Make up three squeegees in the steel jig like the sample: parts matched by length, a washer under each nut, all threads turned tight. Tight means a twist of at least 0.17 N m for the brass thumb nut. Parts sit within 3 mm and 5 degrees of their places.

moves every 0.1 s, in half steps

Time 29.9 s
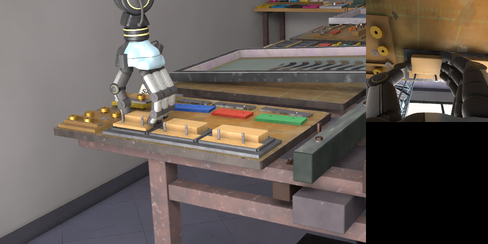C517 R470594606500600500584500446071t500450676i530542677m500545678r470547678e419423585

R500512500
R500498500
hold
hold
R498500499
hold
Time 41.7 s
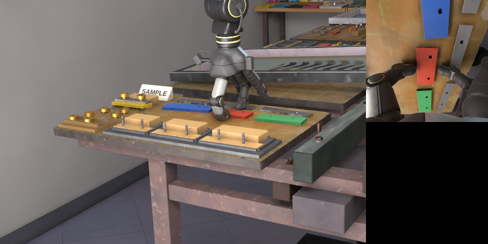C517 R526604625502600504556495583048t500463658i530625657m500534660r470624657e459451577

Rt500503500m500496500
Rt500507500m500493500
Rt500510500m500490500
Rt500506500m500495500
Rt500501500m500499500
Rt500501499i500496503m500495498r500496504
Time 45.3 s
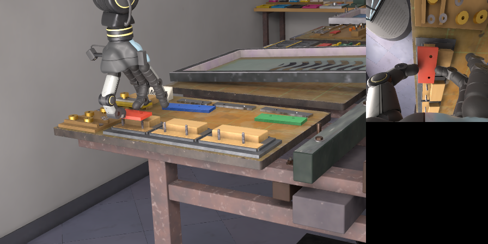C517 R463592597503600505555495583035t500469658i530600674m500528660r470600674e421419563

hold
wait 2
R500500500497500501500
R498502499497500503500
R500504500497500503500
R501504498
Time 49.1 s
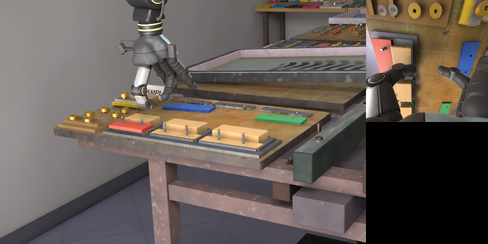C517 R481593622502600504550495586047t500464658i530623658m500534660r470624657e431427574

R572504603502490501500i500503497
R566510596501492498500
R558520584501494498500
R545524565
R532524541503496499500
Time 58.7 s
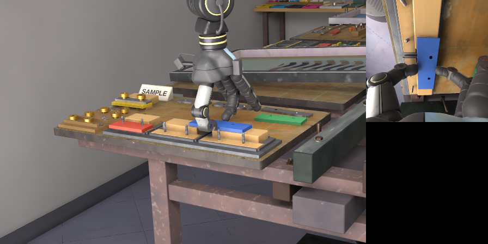C517 R515596576503600504557495582036t500468658i530619662m500528659r470618663e447435549

Ri500492506r500492506
Ri500492506r500492505
R501496498i500492505r500492505
R501486498
R503478493t500503499i500496502r500493504
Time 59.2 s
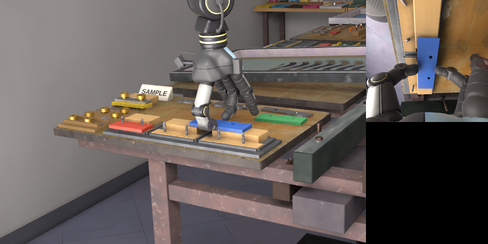C517 R515595576503600504557495582036t500469658i530607670m500528660r470607670e447434549

R506476483t500504499i500495503
R509482467i500494503m500495499
R511490452
R512496444
R512498446
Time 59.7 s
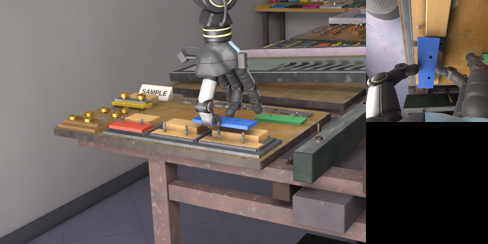C517 R517591567503600504557495582035t500469658i530600674m500528660r470601673e445432543

R510502454
R506506468
R505506480
R502502492
hold
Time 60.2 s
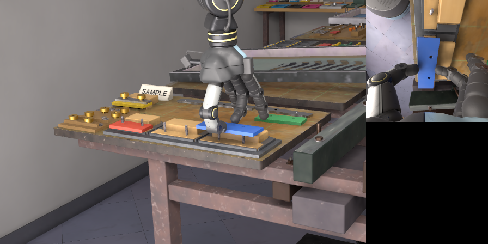C517 R519592559503600504557495582035t500469658i530600674m500528660r470601673e446433539

hold
hold
hold
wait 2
R500500500499498502500
R501502498497496501500
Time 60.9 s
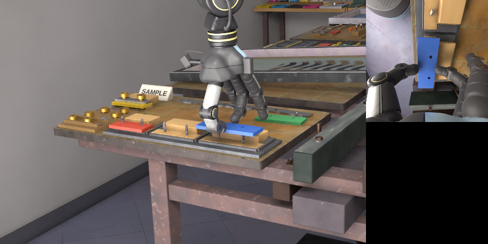C517 R519592559503600504556495583035t500469658i530600674m500528660r470601673e446433539

R501504498
R500504500
R500506500
R500508500
R499510502
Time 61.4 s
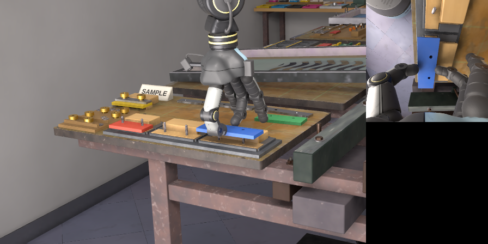C517 R519593559503600503555496583035t500469658i530600674m500528660r470601673e447434539

R500500500
hold
R500494500
hold
hold
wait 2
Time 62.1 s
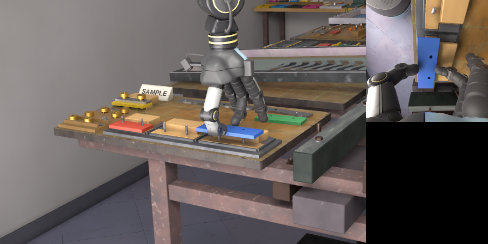C517 R519593559503600503555496583035t500469658i530600674m500528661r470601673e447434539

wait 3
R500500500499500497500
R500502500497502497500
R499506502
R499510502
R501512498
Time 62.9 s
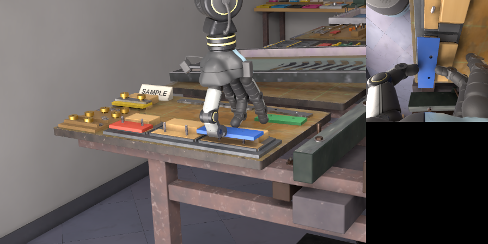C517 R519595559504600502556496583035t500469658i530600674m500528661r470601673e447434541

R501510498
R500508500
hold
hold
hold
Rt500502499m500497498
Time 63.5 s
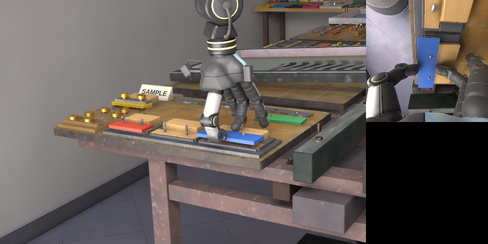C517 R519596559504600502556496583035t500469658i530600674m500528661r470601673e448435541

Rt500501500m500499500
Rt500499500m500501500
hold
Rt500498500i500503498m500502500r500503498
Rt500495500i500513492m500505500r500513492
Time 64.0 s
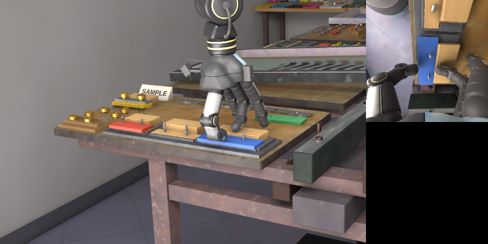C517 R519596559504600502556496583038t500468658i530602673m500529661r470603672e448435541

Rt500495500i500516490m500505500r500516490
Ri500514491r500515489
Ri500511492r500511491
Ri500509493r500508494
Rr500505496
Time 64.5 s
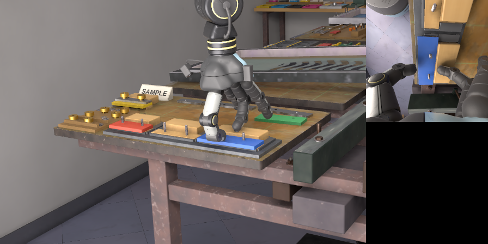C517 R519596559504600502556496583047t500464658i530622659m500534661r470623658e448435541

Ri500504497
R500496500502500501500r500501499
R501486503504498502500i500501499
R509480513504498502500
R524484533
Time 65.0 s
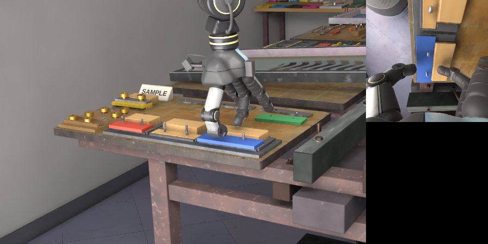C517 R520593561503600504555495583047t500464658i530622659m500534661r470624657e447435540

R541494559i500503497
R556500579502498501500
R566500592502496501500
R570500598500496500500
R571502600500496500500
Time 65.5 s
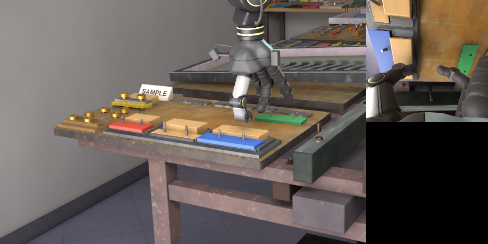C517 R537593583502600504553495584047t500464658i530623659m500534661r470624657e456443550

R571504600500496500500
R567510594501496498500
R557518581
R544524562501498498500
R530524540
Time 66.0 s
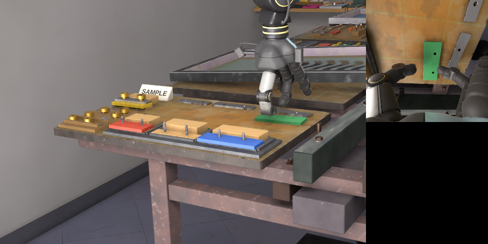C517 R552597604502600504551496586047t500464658i530623659m500534661r470624657e467457563

R518518524
hold
R501500503
hold
hold
hold
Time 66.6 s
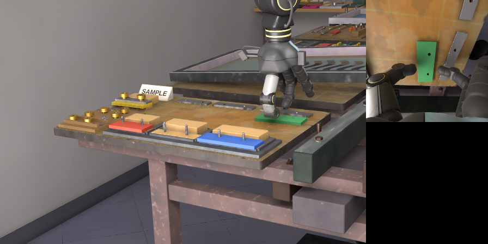C517 R554599607502600504551495586047t500464658i530623659m500534661r470624657e469460565

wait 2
R500502500
R500506500
R499510497500498500500
R499512497
R498512499
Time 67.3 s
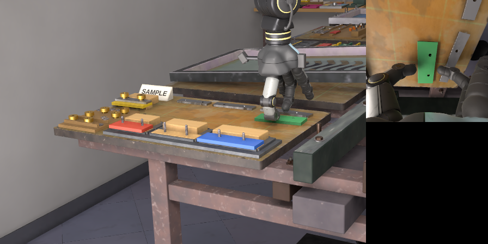C517 R554601606502600505550495586047t500464658i530623659m500534661r470624657e469461564

R500512500
R500512500
R500510500
R500510500
R500510500
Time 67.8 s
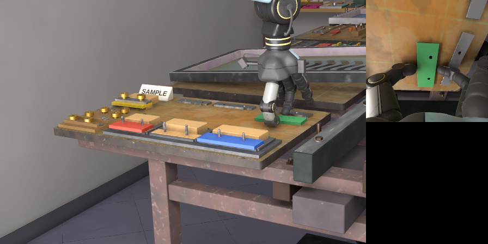C517 R553604606502600504550495586047t500464658i530623659m500534661r470624657e470462565

R500500500
hold
hold
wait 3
Ri500502498
Rt500504500m500496499
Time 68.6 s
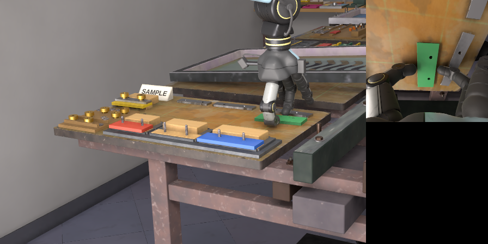C517 R553604606502600504550495586047t500464658i530622659m500534661r470624657e470462565

Rt500507500m500493499
Rt500510500m500490499
Rt500506500m500495500
Rt500500499m500498499r500500501
Rt500501498i500499500m500495497r500494505
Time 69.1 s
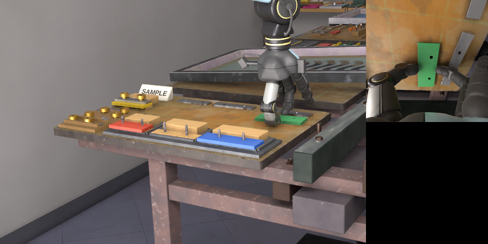C517 R553603606502600505550495586038t500468658i530621660m500530660r470625657e470462565

Ri500496504m500494497r500493506
R500500500t500503499i500494505r500491508
Ri500495504m500495499r500495503
hold
Ri500496503r500496502
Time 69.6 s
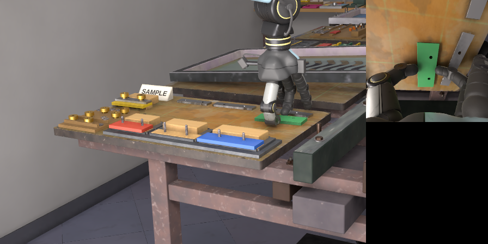C517 R553604606502600505550495586037t500468658i530614666m500529660r470612667e470462565

Rr500492505
R500500500
R498492499t500504499r500492505
R496482498
R495470498
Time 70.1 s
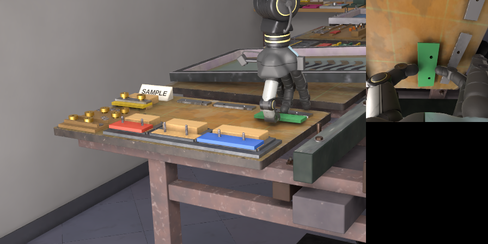C517 R553601606503600505550495586036t500469658i530612668m500528660r470603673e470461564

R491460496i500499500m500495498r500497501
R480458491
R469460486500502500500
R452470480i500495503
R437478474i500493504
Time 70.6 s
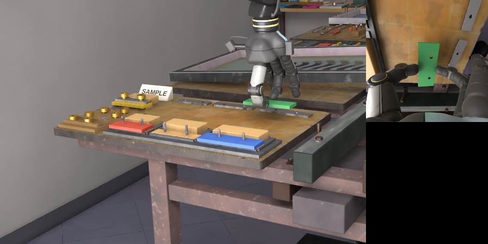C517 R545592603503600505551494586036t500469658i530608670m500529660r470600673e463451562

R425488468499502502500
R416496464i500495502
R412500462500502500500i500496502
R412498462500502500500
R412498462499504502500
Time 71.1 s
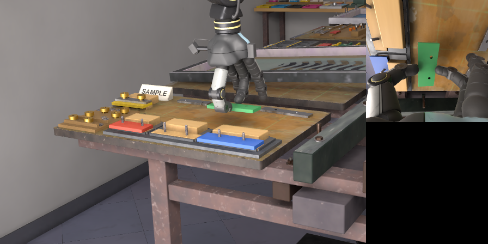C517 R522591593504600505553494585036t500469658i530601673m500529660r470600673e450438557

R412500462
R413500460499502502500
R414498463499502502500
R421498466
R430500470499502502500
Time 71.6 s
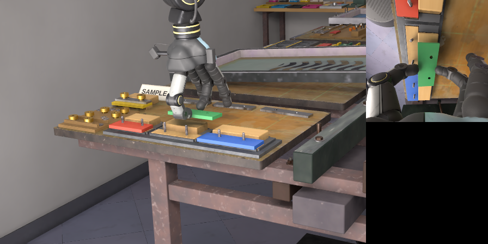C517 R499591584504600505554494584036t500469658i530600674m500529660r470600673e438428553

R442500473
R451500478
R465504486
R476506491
R489504495
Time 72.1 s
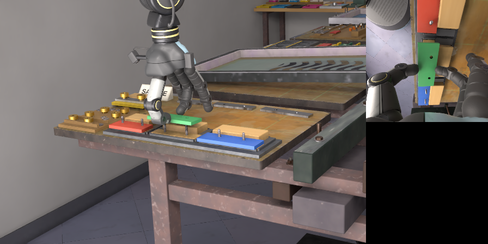C517 R489592579503600504555495583036t500469658i530600674m500528660r470600673e432424552

hold
hold
R500500500
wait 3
R500500500501500498500
R497502497505500494500
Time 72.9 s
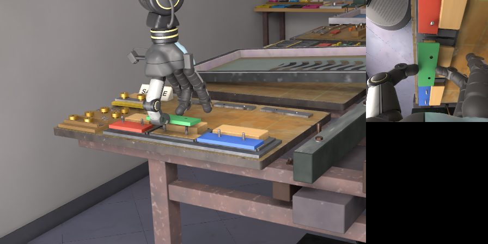C517 R489592579503600504555494583036t500469658i530600674m500529660r470600673e432424552

R497504497506500492500
R497506497
R500508500
R500510500
R500510500
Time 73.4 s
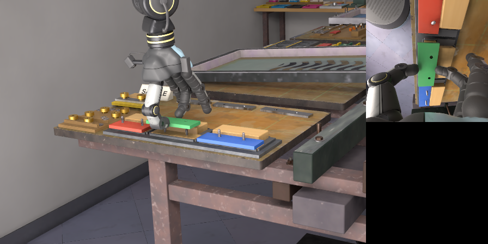C517 R488594579507600507555490583036t500469658i530600674m500529660r470600673e433424550

R500510500
R500510500
R500510500
R500510500
R500506500
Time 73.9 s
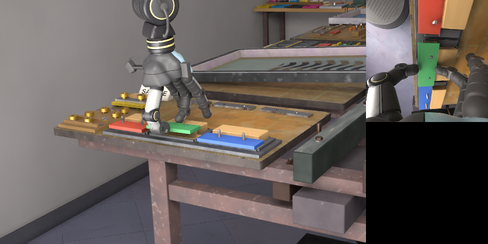C517 R488597579507600507555490583036t500469658i530600674m500529660r470600673e435426551

hold
hold
Rt500502500m500497499
Rt500501500m500499500
Rt500499500m500501500
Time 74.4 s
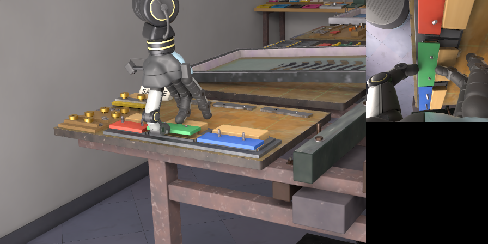C517 R488597579507600507555490583036t500469658i530600674m500529661r470600673e435426551

hold
Rt500498500i500503498m500502500r500503498
Rt500495500i500513492m500505500r500513492
Ri500516490r500515491
Ri500515490r500514491
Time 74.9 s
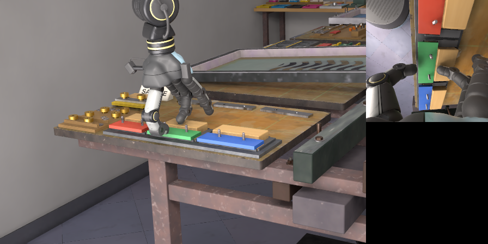C517 R488597579507600507555490583045t500465658i530613666m500533660r470613666e435426551

Ri500512491r500511492
Ri500509493r500509493
Rr500507495
hold
R502496501498500504500i500501499
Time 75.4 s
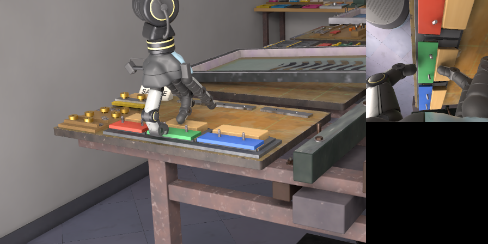C517 R488597579507600507555491583046t500464658i530624657m500534660r470624657e435426551

R502486505491500511500
R510480518485500513500
R523484541
R537492563
R550498582
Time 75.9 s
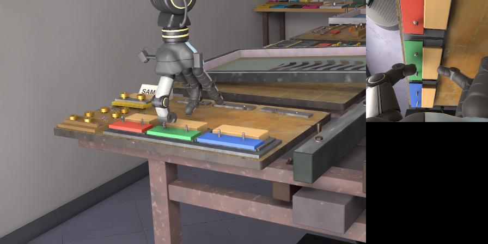C517 R494593589500600500555500583047t500464658i530625657m500534660r470624657e437427559

R559500602
R564500611
R566500611500500500500
R566500610
R566502611
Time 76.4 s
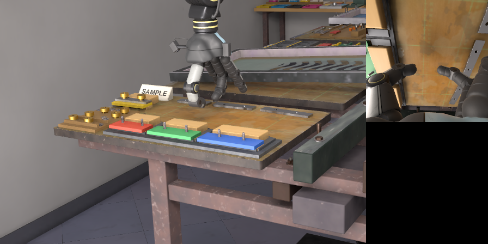C517 R512593618499600499555501583047t500464658i530625657m500534660r470624657e447438573

R566504611
R562510605
R555520591
R544528571
R530528549
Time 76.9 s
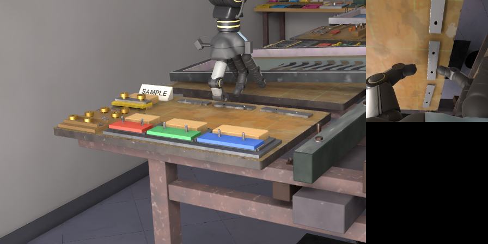C517 R527598642499600499555501583047t500464658i530625657m500534660r470624657e456453588

R516520527
R507508510
R502500501
hold
hold
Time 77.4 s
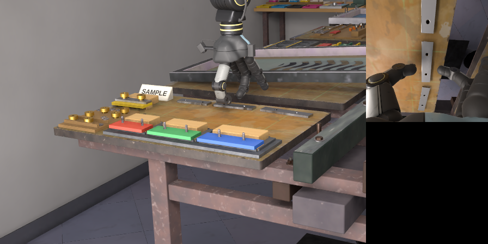C517 R528600644500600500555500583047t500464658i530625657m500534660r470624657e458457590

R500500500
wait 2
R500502500t500502500m500498500
R501506498t500504500m500496500
R501510498500498500500m500495500
R501512498t500504500m500495500
R500512500t500501500m500499500
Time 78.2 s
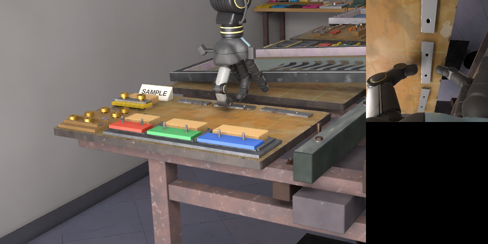C517 R528602644500600500554500584038t500468658i530625657m500529660r470624657e459458590

R500510500t500503499i500497503m500496498r500498502
R500510500t500501500i500499500m500498500r500500499
R500512500m500499500
R500512500t500502499i500499501m500497499r500499501
Rt500502500i500504497m500499500r500503497
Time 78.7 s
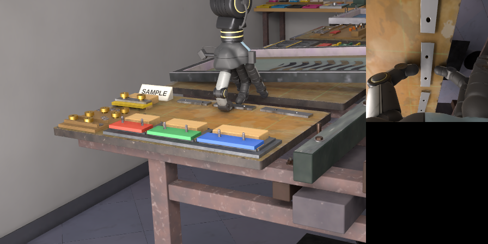C517 R529604644500600500554500584034t500469657i530620661m500526659r470620661e460459591

R500500500t500501500i500504496m500498500
R500498500t500502500i500499500m500496499r500499500
Rt500503500i500495504r500496503
Ri500495504r500495504
Rt500503500i500497503r500497502
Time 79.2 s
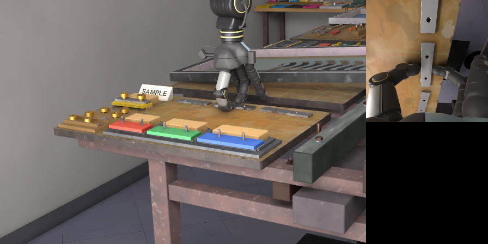C517 R528604644500600500554500584027t500472657i530614666m500522658r470613666e460459591

Ri500498501r500499501
Rt500502501i500512490m500499502r500513489
Rt500505501m500497502
hold
Rt500505500m500496500
